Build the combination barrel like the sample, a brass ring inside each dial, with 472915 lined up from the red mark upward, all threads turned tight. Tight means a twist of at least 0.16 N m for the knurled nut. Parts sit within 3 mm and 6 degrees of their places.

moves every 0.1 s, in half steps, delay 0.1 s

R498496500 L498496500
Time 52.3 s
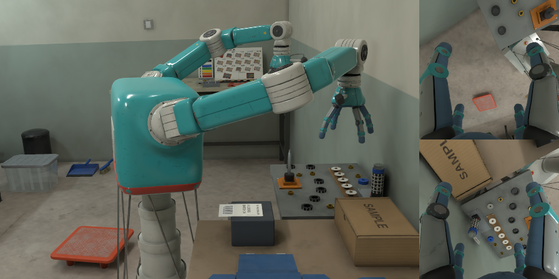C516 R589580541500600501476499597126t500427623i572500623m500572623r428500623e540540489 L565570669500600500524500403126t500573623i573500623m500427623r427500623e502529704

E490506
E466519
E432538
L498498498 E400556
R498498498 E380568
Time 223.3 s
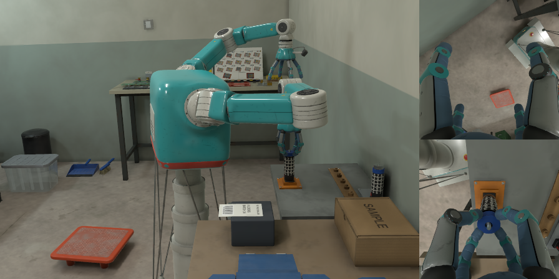C516 R563615609500600500567500426029t500478623i521500622m500521623r479500622e562562537 L580570739500600500519500402126t500573623i573500623m500427623r427500623e517531773

R498498501
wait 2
Rt500503498i495500498m500494497r505500498
R498500501t500501499i498500499m500498499r502500499
R498498501t500499500i501500500m500501500r499500500
R497494499t500498500i502500500m500502500r498500500
R499480498t500497500i503500500m500503500r497500500
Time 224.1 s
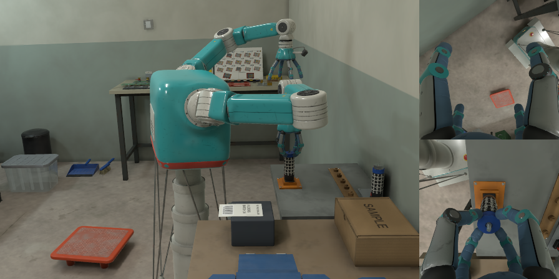C516 R563615609500600500567500426031t500477622i522500623m500522623r477500622e562563537 L580570739500600500519500402126t500573623i573500623m500427623r427500623e517531773

R501466497t500495500i504500500m500504500r496500500
R510458483t500495500i506500500m500506500r495500500
R525462462500498500500
R544484434500496500500r497500500e451482449
R559510413500494500500t500499501r498500501e440492443
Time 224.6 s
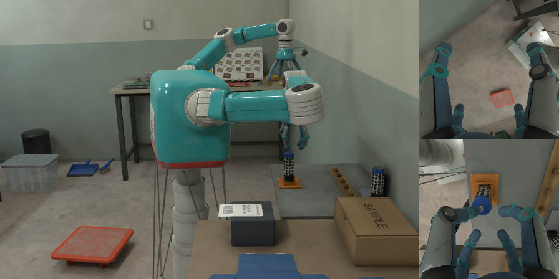C516 R567607604500600500568500427043t500471622i528500623m500528623r472500622e559558533 L580570739500600500519500402126t500573623i573500623m500427623r427500623e517531773

R567526401500492500500e437496446
R567532401500492500500m500501500
R567530401500492500500
R566532402499492498500i501500501
R565542404499492498500
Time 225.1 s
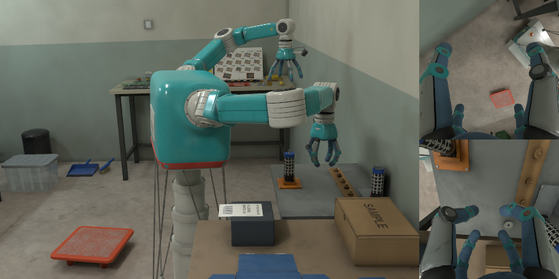C516 R586615579500600501572501431045t500471623i529500623m500530623r470500623e545557520 L580570739501600500519500402126t500573623i573500623m500427623r427500623e517531773

R561552412498492501500
R546564433498492501500
R529570456499494498500
R514556477
R503536492
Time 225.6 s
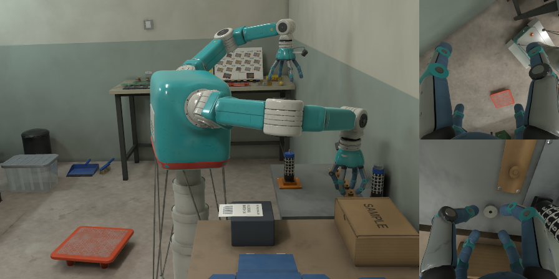C516 R599631561500600500576500435046t500471623i530500624m500530623r470500623e542563518 L580570739500600500519500402126t500573623i573500623m500427623r427500623e517531773

R500516500
hold
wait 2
R497510499t500501500i499500500m500499501r501500500
R497524499
R497526499m500499500
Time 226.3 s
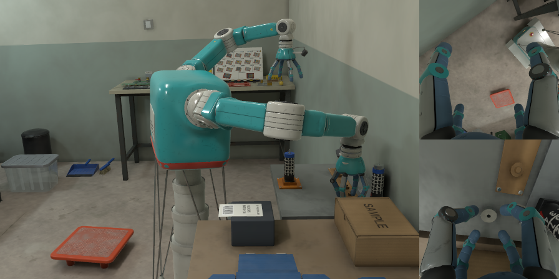C516 R599635560500600500576500436045t500471623i530500624m500530623r471500623e543565518 L580570739500600500519500402126t500573623i573500623m500427623r427500623e517531773

R497518499
R497510499
R498504501
hold
hold
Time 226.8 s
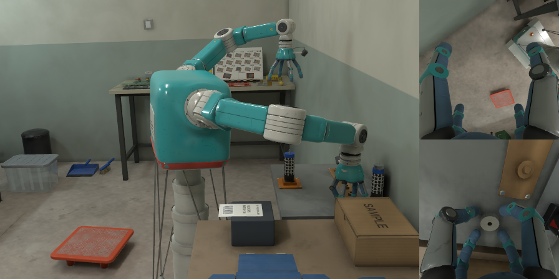C516 R599640560500600500576500436043t500472623i529500624m500529623r471500623e543567518 L580570739500600500519500402126t500573623i573500623m500427623r427500623e517531773

hold
Rt500509500i491500500m500492500r509500500
Rt500503499i496500499m500497499r503500499
Rt500506498i491500497m500491497r509500497
Rt500505500i494500500m500495500r506500500
Rt500503501i496500501m500497501r503500501
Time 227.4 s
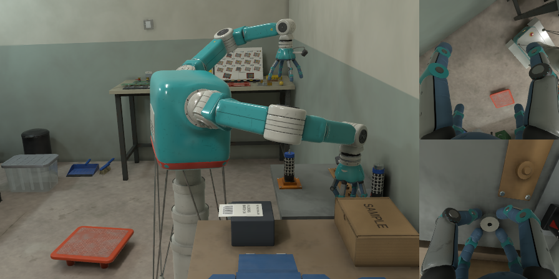C516 R599641560500600500576500436031t500478622i522500622m500522622r478500622e543567518 L580570739500600500519500402126t500573623i573500623m500427623r427500623e517531773

Rt500503501i497500501m500498502r502500501
Rt500503500i497500500m500496500r503500500
Rt500503498i496500498m500497498r504500498
Rt500505497i491500496m500492496r509500496
Rt500506497i490500495
R499492498t500505498i491500496
